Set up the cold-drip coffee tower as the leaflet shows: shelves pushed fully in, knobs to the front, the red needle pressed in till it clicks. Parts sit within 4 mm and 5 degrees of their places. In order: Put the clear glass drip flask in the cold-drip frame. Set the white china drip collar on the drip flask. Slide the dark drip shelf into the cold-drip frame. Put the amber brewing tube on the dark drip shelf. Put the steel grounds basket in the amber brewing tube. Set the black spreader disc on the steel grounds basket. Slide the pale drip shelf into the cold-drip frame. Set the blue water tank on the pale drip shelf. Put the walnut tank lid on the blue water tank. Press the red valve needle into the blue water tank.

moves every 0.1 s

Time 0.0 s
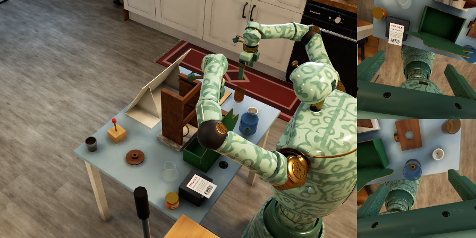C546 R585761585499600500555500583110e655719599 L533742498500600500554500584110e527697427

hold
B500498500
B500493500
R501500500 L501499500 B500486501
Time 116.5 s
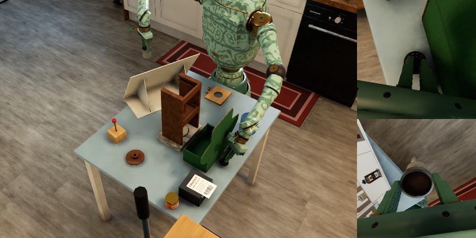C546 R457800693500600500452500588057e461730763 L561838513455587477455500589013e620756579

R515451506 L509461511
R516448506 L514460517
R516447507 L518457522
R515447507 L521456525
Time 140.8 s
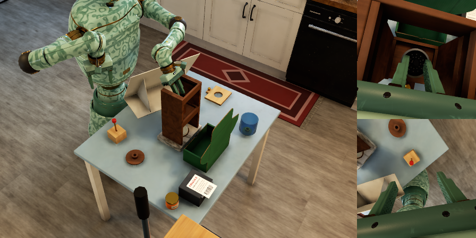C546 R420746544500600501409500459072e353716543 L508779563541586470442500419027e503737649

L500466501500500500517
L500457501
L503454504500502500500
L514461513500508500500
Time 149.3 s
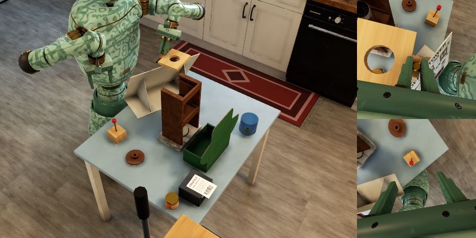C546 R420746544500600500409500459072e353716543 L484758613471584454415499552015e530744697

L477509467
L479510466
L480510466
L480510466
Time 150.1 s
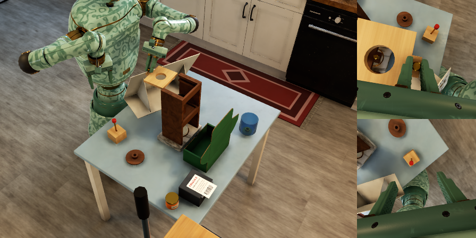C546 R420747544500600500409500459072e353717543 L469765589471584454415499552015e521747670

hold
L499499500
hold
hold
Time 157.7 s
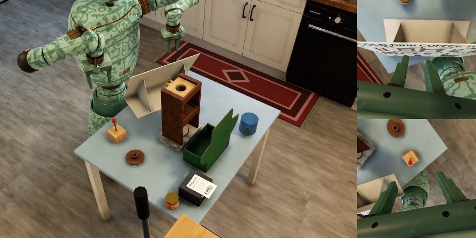C546 R417746543500600500408500461072e350716544 L497769636500600500405500470029e528717702

B495480457
B493474443
B491471436
B491471436
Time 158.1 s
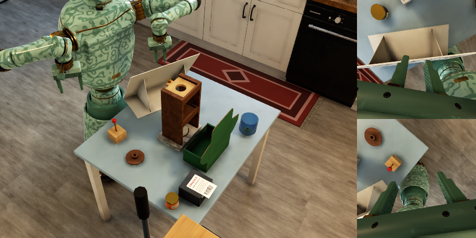C546 R385747535500600501403500477072e323716546 L479769613501600500401501486029e522717676

L499499502 B493474443
B495479454
B497487471
B498496486
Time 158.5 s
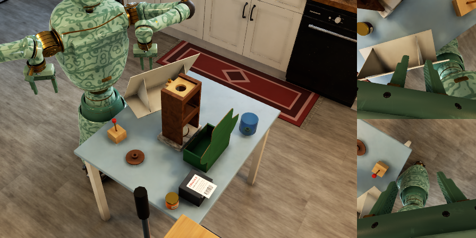C546 R363747533501600501401501488072e299716553 L465769600501600500400501497029e514717654

B499508485
B499520472
B498531456
B498540443
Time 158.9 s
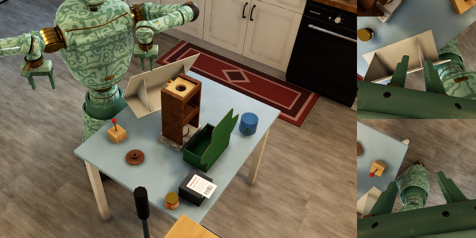C546 R358747541500600501400500498072e296716564 L467769599501600500400501507029e519717648

B499546434
B499548431
B499547432
B498543438
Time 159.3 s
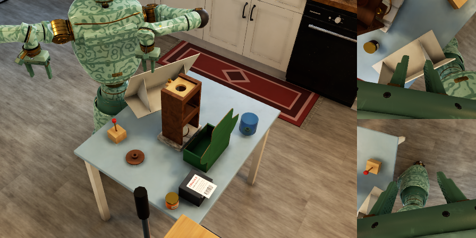C546 R351746560500600500402500518072e294716594 L469769595501600500404501527029e529717633

B498536449
B498525464
B499513482
hold
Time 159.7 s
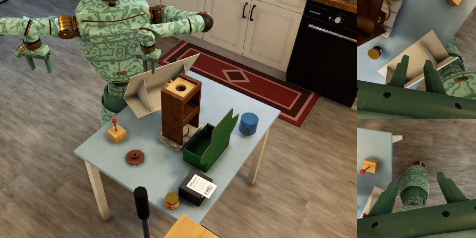C546 R349746569500600500403500526072e296716611 L469769593501600500406501535029e533717624

hold
hold
hold
L508498502499499500540
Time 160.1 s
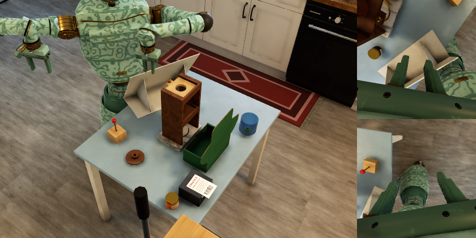C546 R349746569500600500403500526072e296716611 L470769593501600500406501535029e534717624

L517496503498498501540
L530493505497496501540
L540490507496495501540
L547488509495494502540
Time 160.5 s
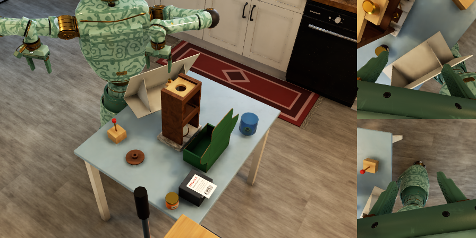C546 R349746569500600500403500526072e296716611 L483766595499600494404501529109e542718634

L550488509494494502512
L552488509494494501500
L552487509494494500500
L552487508495493501500
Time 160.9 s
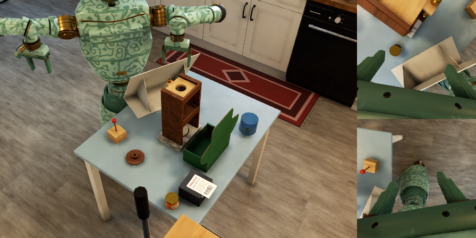C546 R349746569500600500403500526072e296716611 L505761599497599485402500520110e553723655

L553488508495493501500
L553491506494493500500
L553496504494493500500
L554503500494493500500
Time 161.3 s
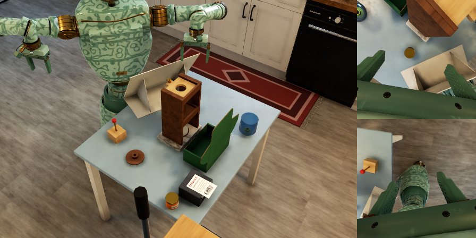C546 R349746569500600500403500526072e296716611 L527758601497597477401499510110e557729672

L553510497494493500500
L550518492494494499500
L547525488494494499500
L543531485494494499500
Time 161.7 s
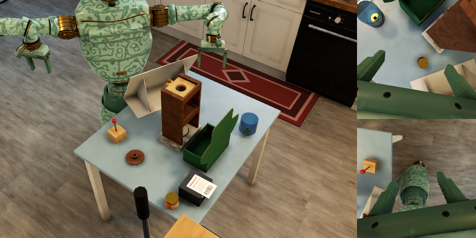C546 R349746569500600500403500526072e296716611 L547767597499595469400500501110e557735681

L539534483495494500500
L537535482495495500500
L537536482495495499500
L538536482494495499500
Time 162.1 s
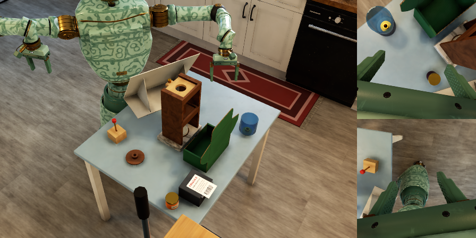C546 R349746569500600500403500526072e296716611 L563782590501593463400499494110e557738681

L537536482494495499500
L537536482495495499500
L537536482495495499500
L537536482495495498500
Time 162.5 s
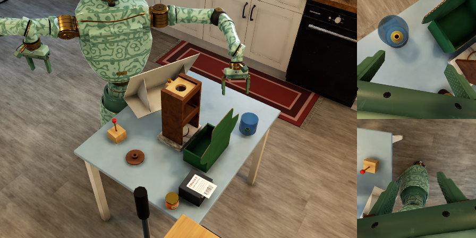C546 R349746569500600500403500526072e296716611 L578797582504590457401499487110e558740676

L537536482495495498500e499507477
L535534483495495499500
L533530484495495499500
L525524488496496498500
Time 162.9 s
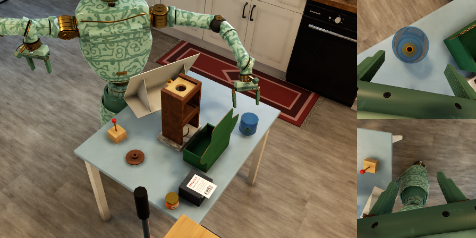C546 R349746569500600500403500526072e296716611 L593811575508588452402499481110e557744665

L517516492497497498500
L508508496
hold
hold
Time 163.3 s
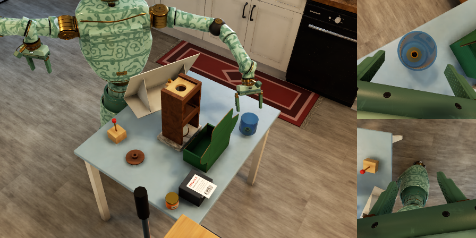C546 R349746569500600500403500526072e296716611 L596814574510587451402500479110e556747661

hold
L500500500
hold
L500503498
L500509494
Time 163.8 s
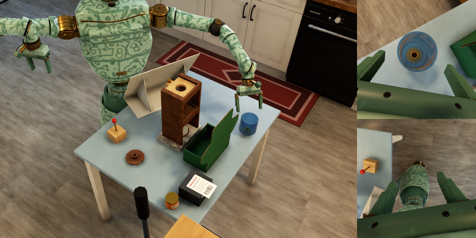C546 R349746569500600500403500526072e296716611 L596815573510586451402500479110e556747661

L501515491
L501519489
L502519489
L502518490
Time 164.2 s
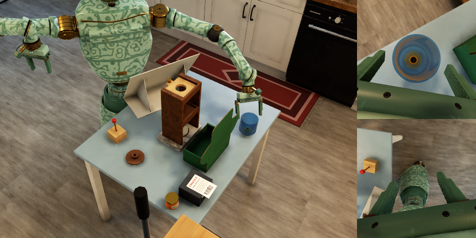C546 R349746569500600500403500526072e296716611 L596823569510587451402500479110e553751654

L502516491500500500500
L502514492
L501510494
L500505498
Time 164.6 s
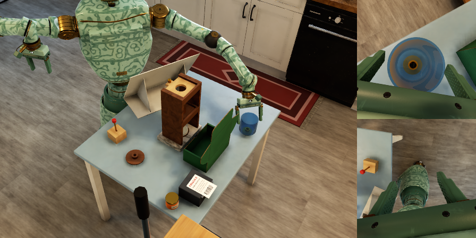C546 R349746569500600500403500526072e296716611 L597828565510587451402499480110e550756647

hold
hold
L501499500500500500460
L500499500500500500460
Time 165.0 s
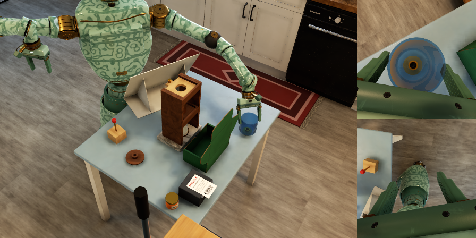C546 R349746569500600500403500526072e296716611 L597828565510587451402500479089e550756646

L500499500500500500460
L500500501500500500490
L500500501500500500490
L499500501500500500490
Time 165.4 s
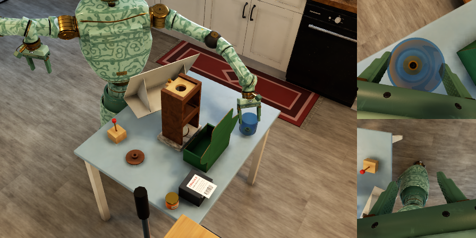C546 R349746569500600500403500526072e296716611 L597828566510587451402500479089e550756646

hold
hold
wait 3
L500491500
L500482500
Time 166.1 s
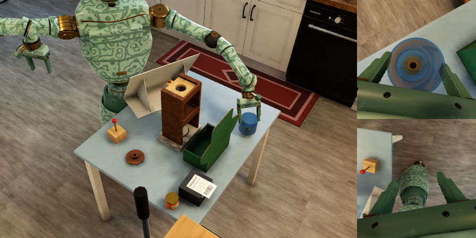C546 R349746569500600500403500526072e296716611 L597827566510587451402500479089e550756647

L499471501
L496465502e508478514
L492459504500499500500
L488457506
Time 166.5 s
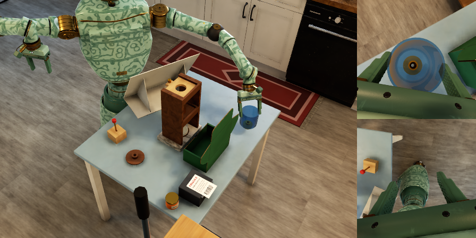C546 R349746569500600500403500526072e296716611 L595814566511587451402500478089e554747653

L483454509
L479451511499499500500
L477450512
L477450512500499501500
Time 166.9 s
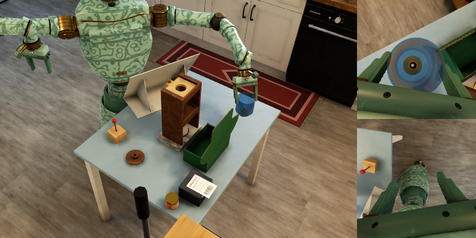C546 R349746569500600500403500526072e296716611 L588795571512586451403500477089e557740665

L477450511500499501500
L477450511500499500500
L477450511500499500500
L477450511500499501500
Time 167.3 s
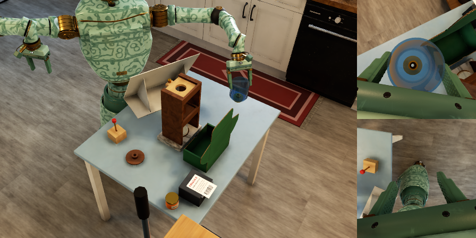C546 R349746569500600500403500526072e296716611 L578774575513587452403500475089e557735672

L477450511500499501500
L476450511500498500500
Re500501500 L474451510e499486501
L472453508500499500500
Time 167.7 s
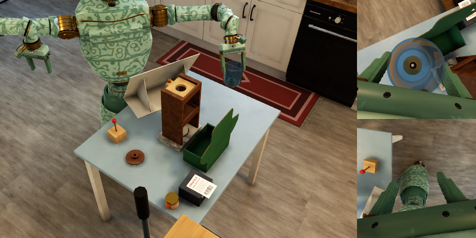C546 R349746569500600500403500526072e296716611 L568754580514587452404500472089e557731674

L467457504500498500500
L460462499500498500500
L454470493500497500500
L451479488500497501500
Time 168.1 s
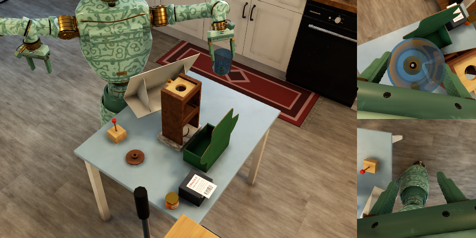C546 R349746569500600500403500526072e296716611 L553739580516587453405500468089e556724668

L449488483500497501500
L449495481500497500500
L449498480500497500500
L450498480500497500500
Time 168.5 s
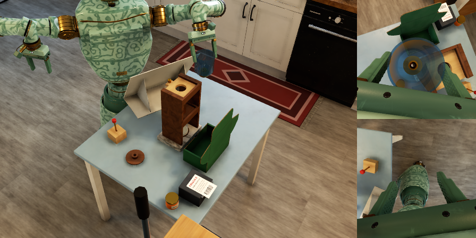C546 R349746569500600500403500526072e296716611 L532736572518587454407500463089e552716656

L450499480500497500500
L451500480499497500500e480480469
L458505483499498501500e482485474
L468512488500498501500
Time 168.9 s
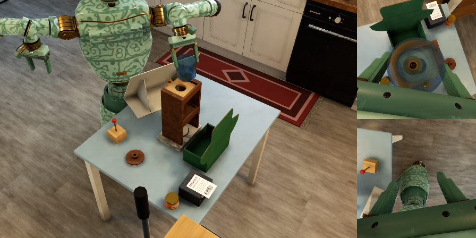C546 R349746569500600500403500526072e296716611 L512737564520587454409500459089e544709643

L483516494
L494517498500500500500
L500510500
hold
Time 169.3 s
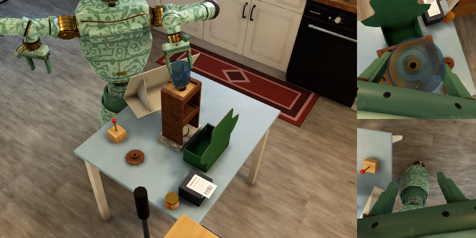C546 R349746569500600500403500526072e296716611 L507743562520587455409500458089e542710640

L500499501
hold
hold
L500501501
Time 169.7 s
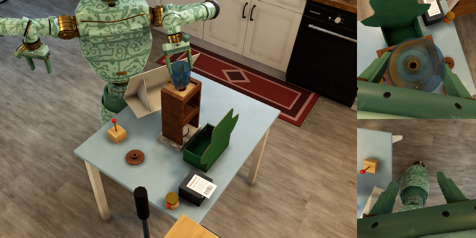C546 R349746569500600500403500526072e296716611 L508743562520587455409500458089e542710640

L500503500499500500500
L501504500
L501504500
L501503501
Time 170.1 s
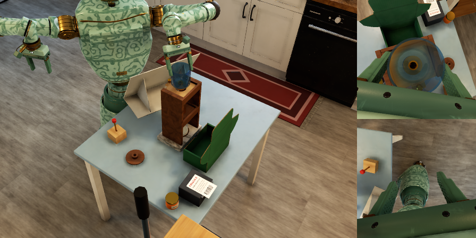C546 R349746569500600500403500526072e296716611 L508745562520586454409499458089e543711640

L500504501
L500504501
L500504501
L500504501
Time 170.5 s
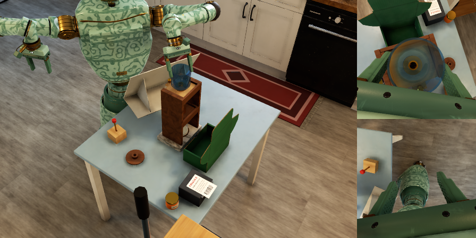C546 R349746569500600500403500526072e296716611 L508748562520586454409499458089e543712640

L499504500
L499504500499500499500
L500504501
L500504501500500500500
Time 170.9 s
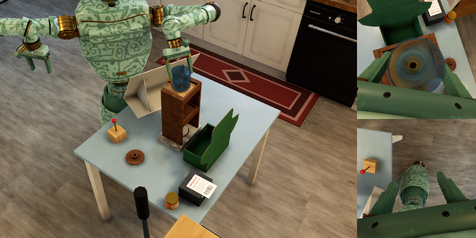C546 R349746569500600500403500526072e296716611 L508750562521586453409500458089e544713640

L500504501
L500504501
L500504501
hold
hold
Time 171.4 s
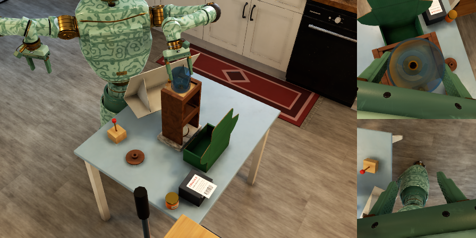C546 R349746569500600500403500526072e296716611 L508751562521586454409500458089e544714640

L500499500
hold
hold
L499499501
hold
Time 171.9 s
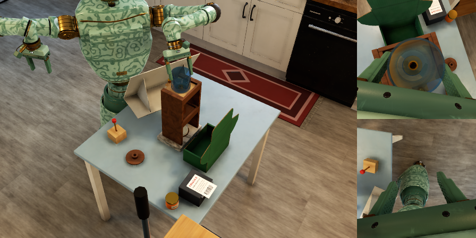C546 R349746569500600500403500526072e296716611 L508751561521586454409500458089e544714640

hold
L499499501500500500514
hold
hold
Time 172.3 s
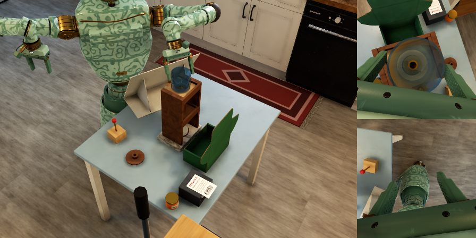C546 R349746569500600500403500526072e296716611 L508751561521586454409500458103e544714640

L500500500
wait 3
L500492501
L500484501
L500477501
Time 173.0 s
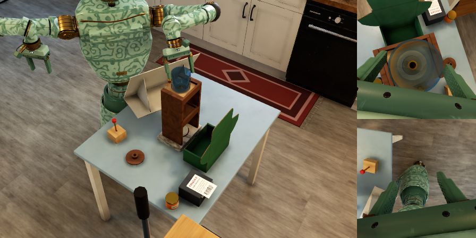C546 R349746569500600500403500526072e296716611 L508748561521586454409500459103e543713640

L498474500500499500460
L489474499500496500460
L477477496500492500475
L464489494500487500500
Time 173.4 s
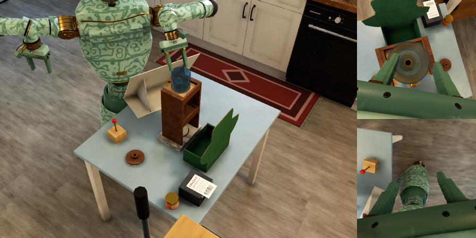C546 R349746569500600500403500526072e296716611 L503738561523586455412499453060e538705637

L455503492500483500500
L452512491500483500500
L453516490500484500500
L455521490500487500500
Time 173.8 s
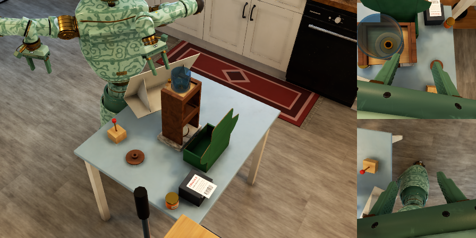C546 R349746569500600500403500526072e296716611 L484742557534586462425500433060e519695625

L458527489500490501500
L464534487
L471540485499500501500
L478546485500505500500e489529477
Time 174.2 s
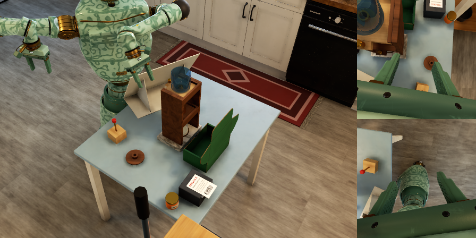C546 R349746569500600500403500526072e296716611 L468755551537586466432500427060e504698614

L484548485500509500500e497535479
L488549485500511501500
L490550485499512501500
L490551485499513501500
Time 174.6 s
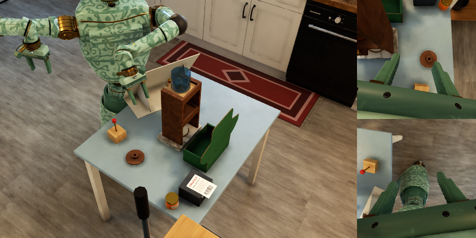C546 R349746569500600500403500526072e296716611 L462776545532587461423500436060e503713606

L490550485499513500500
L490550485500513500500
L490551485500513501500
L490550486499513501500
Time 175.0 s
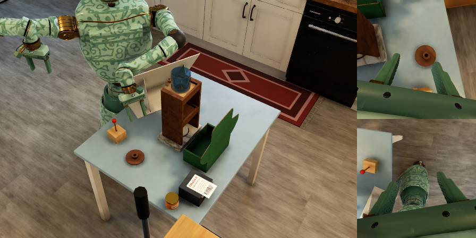C546 R349746569500600500403500526072e296716611 L458797538525587457413500451060e501729602

L491550486499513500500
L491550485499512500500
L491550485499512501500
L491548486499512501500
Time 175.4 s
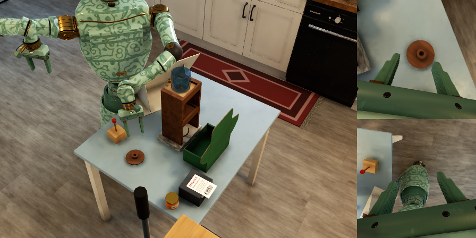C546 R349746569500600500403500526072e296716611 L453819532517587453406500466060e497746600

L492544488500511500500e485530501
L494534491500509500500
L496522494499506500500
L500511497
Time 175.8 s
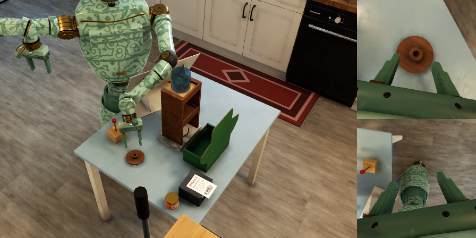C546 R349746569500600500403500526072e296716611 L450833528511587452403500478060e491756601

hold
hold
hold
L501507497
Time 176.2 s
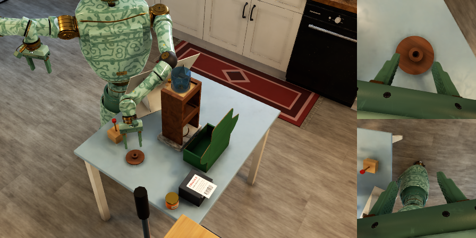C546 R349746569500600500403500526072e296716611 L450834528510587451402500479060e491756601

L503514493
L503518491
L503518490
L502517492
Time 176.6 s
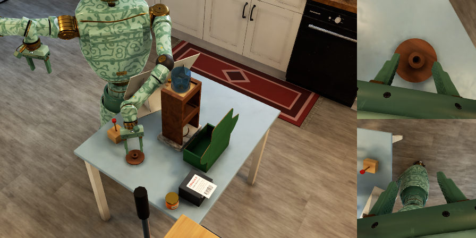C546 R349746569500600500403500526072e296716611 L451841524510587451402500479060e486762602

L502514493
L501508496
hold
hold
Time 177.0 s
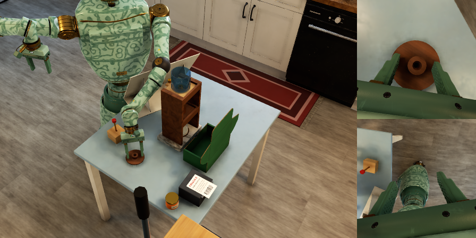C546 R349746569500600500403500526072e296716611 L452845522510587451402500479060e483766602

L501499500500501500460
L500499500500501500460
L500499500500500500460
L500499500500499500469
